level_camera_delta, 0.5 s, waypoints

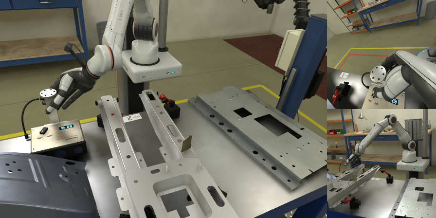R -385 516 739, -57 64 -51, -45 27 85, 69, tips 21 22 176, 30 112 178, 6 112 177, -18 113 173, -39 115 155. Camera 1373, 3 57 82, 100 -6 0

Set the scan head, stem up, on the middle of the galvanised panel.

R500500500500499500485t500507500i500492500m500492500r500490500l500488500
